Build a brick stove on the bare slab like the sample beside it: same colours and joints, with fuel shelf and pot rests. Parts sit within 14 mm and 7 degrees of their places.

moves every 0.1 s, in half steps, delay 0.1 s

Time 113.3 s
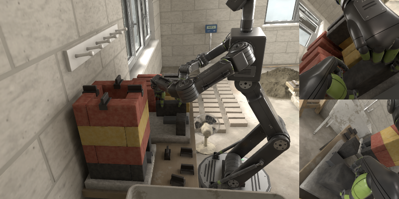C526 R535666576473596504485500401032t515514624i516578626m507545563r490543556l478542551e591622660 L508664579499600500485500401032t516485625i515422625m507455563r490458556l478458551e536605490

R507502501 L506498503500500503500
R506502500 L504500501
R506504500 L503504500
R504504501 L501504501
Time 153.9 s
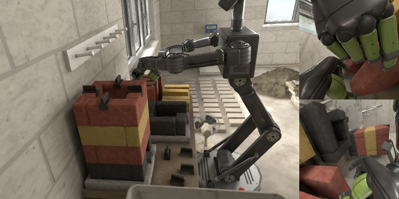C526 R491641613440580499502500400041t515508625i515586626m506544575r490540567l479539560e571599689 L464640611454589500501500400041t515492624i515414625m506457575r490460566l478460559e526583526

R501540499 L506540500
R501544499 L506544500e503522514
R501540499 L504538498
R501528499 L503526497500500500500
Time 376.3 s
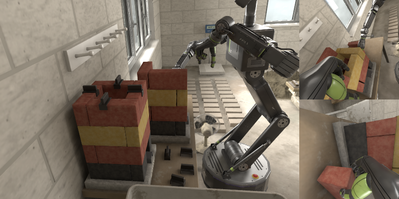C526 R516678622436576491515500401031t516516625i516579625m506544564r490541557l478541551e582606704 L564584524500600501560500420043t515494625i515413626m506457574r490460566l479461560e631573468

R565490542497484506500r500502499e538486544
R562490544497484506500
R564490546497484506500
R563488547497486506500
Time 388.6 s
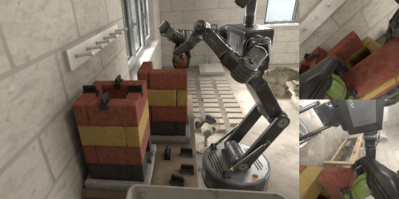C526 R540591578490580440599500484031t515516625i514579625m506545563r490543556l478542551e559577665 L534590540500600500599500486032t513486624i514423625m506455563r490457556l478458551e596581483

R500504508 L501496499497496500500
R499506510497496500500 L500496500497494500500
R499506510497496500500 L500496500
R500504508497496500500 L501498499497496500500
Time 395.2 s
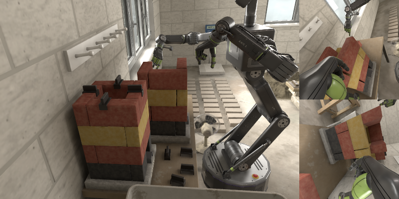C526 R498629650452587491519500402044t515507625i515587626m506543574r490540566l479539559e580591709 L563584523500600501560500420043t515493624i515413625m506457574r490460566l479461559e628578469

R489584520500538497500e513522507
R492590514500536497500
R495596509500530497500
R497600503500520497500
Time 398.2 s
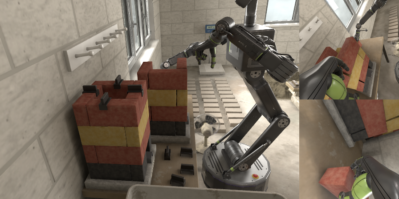C526 R496678654455589507483500401041t515508625i515585626m506543574r490540566l479539559e584611703 L564585523500600501560500420043t515493624i515413625m506457574r490460566l479461559e628578469

Rt500503500i500496500
Rt500503500i500496500
Rt500503500i500495500
Rt500503500i500500499
Rt500503500i500501500
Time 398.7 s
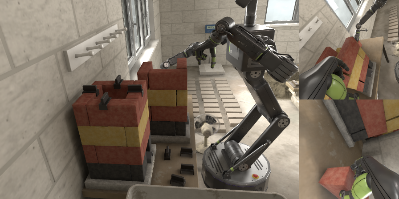C526 R496678654455589507483500401034t515512625i515580626m506543574r490540566l479539559e584611703 L564585523500600501560500420043t515493624i515413625m506457574r490460566l479461559e628578469

Rt500505499i500494499
Rt501516498i501481498m500500498r500501498l500500498
Rt502527495i503471494m500500497r500500497
R501496501t502529494i503470493m500500497l501500497
R501490501t503532492i504469492m500500497r500500497
R510488501m500500497r500500497l501501498
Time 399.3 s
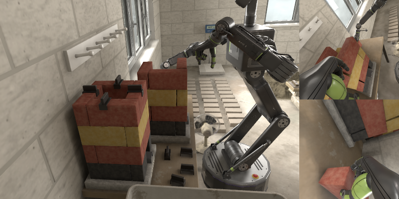C526 R496678654455589507483500401031t515515624i515578625m506543571r490540563l479540557e584611703 L564585523500600501560500420043t515493624i515413625m506457574r490460566l479461559e628578469

R524486498t502531492m500500497l500500498
R545486493499500501500m500500497r500500497l500500498
R565486489500498503500 L510496501499500501500
R576486489502496507500m500500497r500501497l500501498
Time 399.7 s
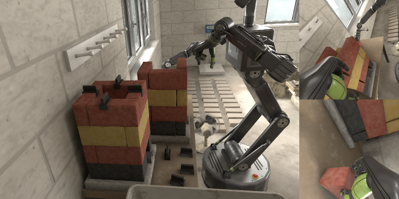C526 R498678654455589508483500401031t515515625i515579625m506543568r490540561l479540555e587610706 L563585524501600501560500420043t515493624i515413625m506457574r490460566l479461559e628578469

R580486490500496508500
R577486490500496508500
R576488492500496508500m500501498r500501498l500501498
R575488493499494510500
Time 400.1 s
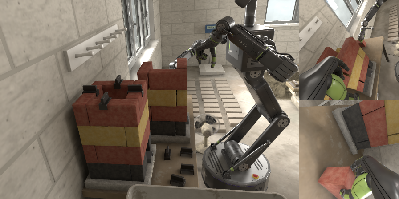C526 R515678653450586508486500401031t516515625i516578625m506543565r490541558l479541553e596607716 L564584524500600500560500420043t515493624i515413625m506457574r490460566l479461559e628577469

R578488496499494510500
R581488496500494508500m500501499r499502499 L503498500
R581488496500494508500
R579488497500496508500
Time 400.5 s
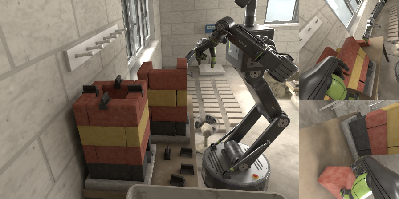C526 R530678652444583506489500401031t516515625i516579625m506544563r490542556l478542551e607606722 L563585524500600500560500420043t515493624i515413625m506457574r490460566l479461559e628578469

R578488499500496506500
R575488499499494504500
R572488499499494504500
R564490496
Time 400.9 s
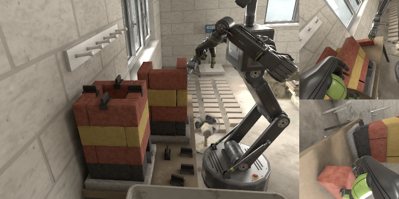C526 R546678653441581504493500400032t516515625i516579626m506545563r490543556l478542551e618605727 L563585524500600500560500420043t515493624i515413625m506457574r490460566l479461559e628578469

R549494497
R532496497499498501500
R521494498
R514494497
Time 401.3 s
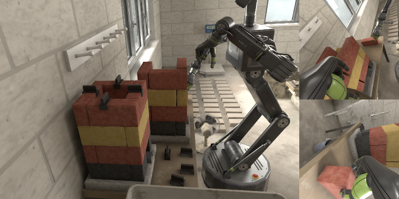C526 R555678653439580503494500400032t515515624i515579625m506545563r490543556l478542551e624604729 L563585524500600500560500420043t515493624i515413625m506457574r490460566l479461559e628578469

hold
hold
L505516513t500499500i500501500
L504536525
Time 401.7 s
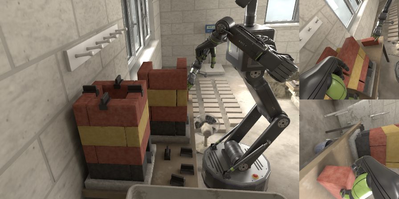C526 R556678653440580503495500400032t515515624i516579625m506545563r490543556l478542551e625604729 L564585524500600500560500420043t515493624i515413625m506457574r490460566l479461559e628578469

L504558542499504501500
L505576554497506503500
L506586561496510507500
L505588562495512509500
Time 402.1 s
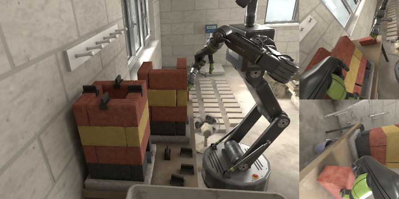C526 R556678653440580503495500400032t516515624i516579625m506545563r490543556l478542551e625604729 L564597532499600499558499419042t515493624i515414625m506457574r490460566l479461559e629579469

L505586562495514509500
L507586563496516510500e476534508
L507586563496516510500e471536511
L508586562496514510500e467550518
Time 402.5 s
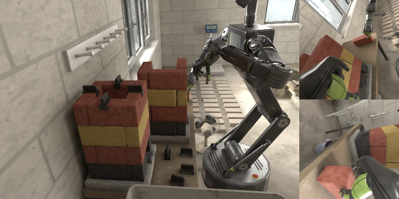C526 R557678653440580503495500400032t516515624i516579625m506545563r490543556l478542551e625604729 L564617546493600495549499413042t515493624i515414625m506457574r490460566l479461559e624586470

L508588562496514510500
L506588561496514510500
L505586562496516510500
L504584564496516510500
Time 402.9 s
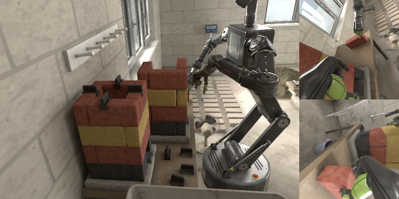C526 R557678652440580503495500400032t516515624i516579626m506545563r490543556l478542551e625604729 L565637560485599493539500408042t515493624i515414625m506457574r490460566l479461559e617599475

L498576572498514511500
L490564581498514511500
L479544590498516511500
L470524597498516511500
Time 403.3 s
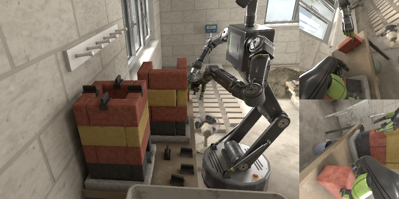C526 R557678652440580503495499400032t516515624i516579626m506545563r490543556l478542551e625604729 L564654576477597493528500404042t515493624i515414625m506457574r490460566l479461559e609615487

L464508600498514511500
L461500598499514510500
L461498598499516510500
L461498598500516511500
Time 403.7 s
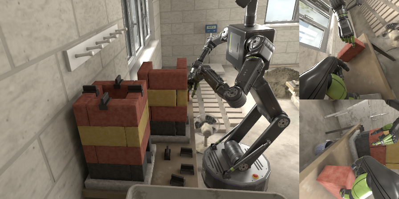C526 R557678652440580502495499400031t516516624i517579626m506545563r490543556l478542551e625604729 L555657597469595494517500401042t515493624i515414625m506457574r490460566l479461559e595625506

L461498598500514511500
L462496596500514511500
L462496596500516511500
L461498598500514511500
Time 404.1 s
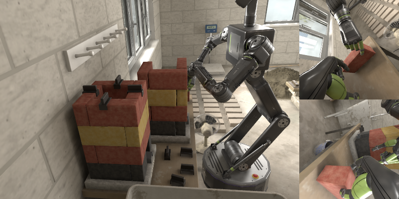C526 R557678652440580502495499400031t516516624i517579626m506545563r490543556l478542551e625604729 L546657619462592497506500400042t515493624i515414625m506457574r490460566l479461559e585626526

L460498596500512508500
L461500595502510507500
L462510591e478468586
L466520580503502503500e475454577
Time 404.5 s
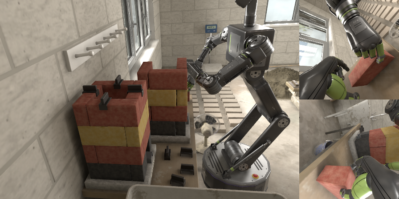C526 R557678652440580502496499400031t516516624i517579626m506545563r490543556l478542551e625604729 L536657641456590501496499400042t515493624i515414625m506457574r490460566l479461559e578622546

L478528550e482462552
L488532522e492480526
L496522504e497494509
hold
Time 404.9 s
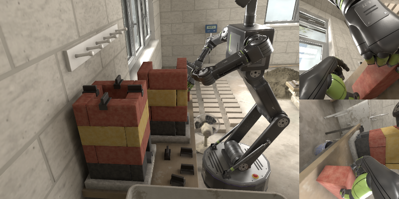C526 R557678652440580501496499400031t516516624i517579626m506545563r490543556l478542551e625604729 L531664654455589502495499400042t515493624i515414625m506457574r490460566l479461559e574615558

hold
hold
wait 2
L501498496
Rt502530492 L500496494
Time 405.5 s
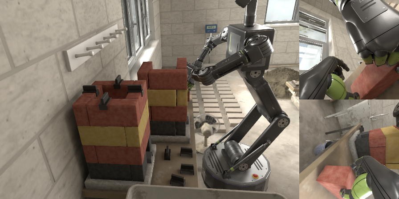C526 R557678652440580502496499400031t516516624i517579626m506545563r490543556l478542551e625604729 L531665654455589502495500400042t515493624i515414625m506457574r490460566l479461559e574615558

L501496496
hold
hold
L504512493500496500500e499498499
L507526487499492501500e498498496
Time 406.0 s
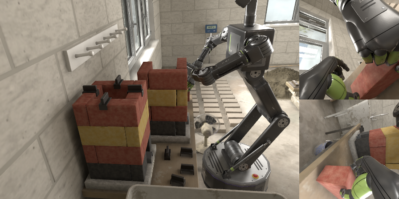C526 R557678652440580502496499400031t516516624i517579626m506545563r490543556l478542551e625604729 L531664654455589502495500400042t515493624i515414625m506457574r490460566l479461559e574615558

L505538486e504508496
L507544490500496500500e510518501
L504542493
Rt503530492 L503530497
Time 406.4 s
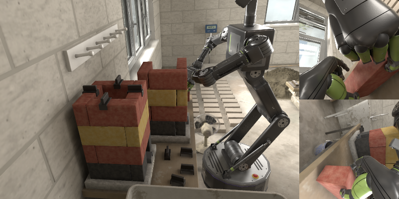C526 R557678652440580502496499400031t516516624i517579626m506545563r490543556l478542551e625604729 L531673651455589500500499400042t515493624i515414625m506457574r490460566l479461559e575617557

L503516500
hold
hold
hold
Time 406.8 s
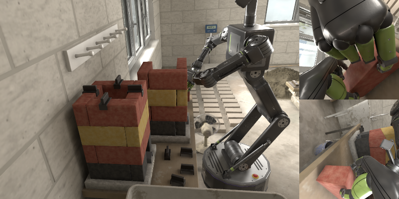C526 R557678652440580502496499400031t516516624i517579626m506545563r490543556l478542551e625604729 L532677651455589499500499400042t515493624i515414625m506457574r490460566l479461559e576618558

Lt500495500i500505500
hold
Li500505500
Lt500501500i500505500
Li500505500
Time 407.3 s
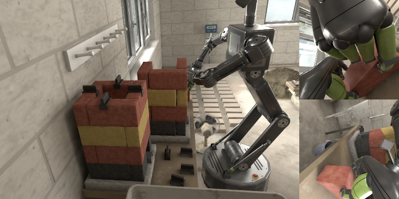C526 R557678652440580501496499400031t516516624i517579626m506545563r490543556l478542551e625604729 L532677651455589499500499400037t515490624i515419625m506457574r490460566l479461559e576618558

Li500505500
Li500505500
Lt500494500i501505500
Lt501482498i502515497m500500497r500500498l500499498
Lt501471496i503525494r500500497l501500497
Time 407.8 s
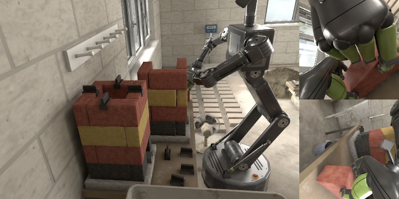C526 R557678652440580501496499400031t516516624i517579626m506545563r490543556l478542551e625604729 L532677651455589500500499400036t515491624i515424625m506457574r490460566l479461559e576618558

R496492504 L501494499t502469494i504528492m500500497l501499497
R496486504 L501488499t502467493i504530491m500500497r500500497l501499497
R496476504501502501500 L501476499m500500497r500500497
R497464503 L504466498i503531491m500500497l500500498
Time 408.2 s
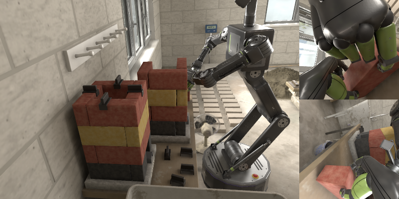C526 R557677652440580501496499400031t517516624i518579626m506545563r490543556l478542551e625604729 L531677651455589499500499400032t516488624i517424625m506457570r491460562l479460556e576618558

R501458501 L507454498t501470494m500500497r500500497l500500498
R501454501 L507444498
R500460503 L506450500i501532490m500500497r499499497l500499498
Rt503530493i501468491 L504468501
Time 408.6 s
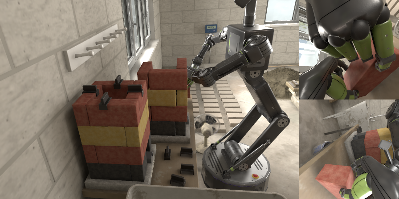C526 R557669652440580501496499400031t517516624i517579626m506545563r490543556l478542551e625599731 L531670651455589499500499400032t517487625i518423626m506456567r491460559l479460553e574616556

Lm500500497l500499498
hold
Lm500499498r500499499l500499499
R501484501501500501500 L506474497501498501500
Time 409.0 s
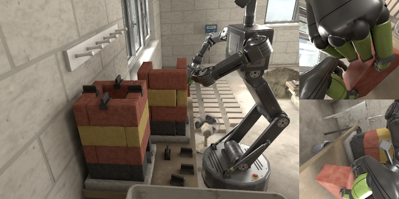C526 R557668652440580501496499400032t516515625i517579625m506545563r490543556l478542551e625598731 L531669651455589499500499400032t516487625i515423626m507456564r490459557l478459551e574615556

R504470501501496499500 L508460494503496500500
R508460500501494499500 L512450490501490499500m500499500r500498499
R513456498501490499500 L519440485501486496500e488480489
R516456501501484496500 L523438484503482494500e484470485
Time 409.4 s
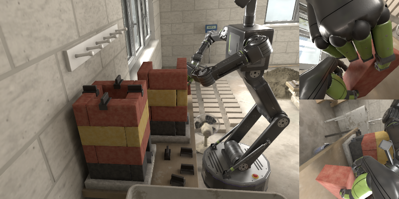C526 R558663652441581499502499400032t516515625i517579625m506545563r490543556l478542551e624594732 L533664649457590497505499400032t516487625i515423626m506455563r490457556l478458551e573614554

R516454501503482494500 L523440481503480494500e483470486
R517454499501480493500 L526444478503478491500e488480486
R520452499503478491500 L529442475503476491500e492486488
R521450498503476491500 L532438472504474490500e495488487
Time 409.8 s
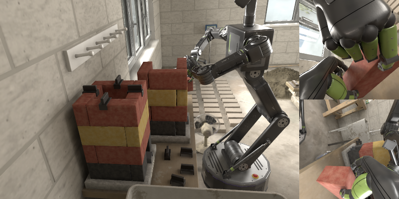C526 R562656651446584491515499401032t516515625i517579625m506545563r490543556l478542551e624586734 L537656645462592492519499402033t516487625i515423626m506455563r490457556l478458551e571610550

R521450495503474491500t506531492 L533438471504472490500e495490487
R520444494504474493500 L530434468504470490500e494490489
R517440491504474493500 L530432465505472488500e492486488
R511432485505476491500 L524424462505474488500e492482485
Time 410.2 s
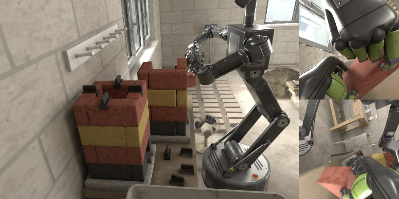C526 R567644650455588481538500407032t516515625i516579625m506545563r490543556l478542551e624583734 L544644638473595488541500409033t516487625i515423626m506455563r490457556l478458551e570609546

R503422479505478491500 L515414457505476488500e489472482
R493414472504484493500 L504408455505482488500e486464476
R486410465503492494500 L491404454507488490500e486460474
R480410463 L480404457505496491500e486456474
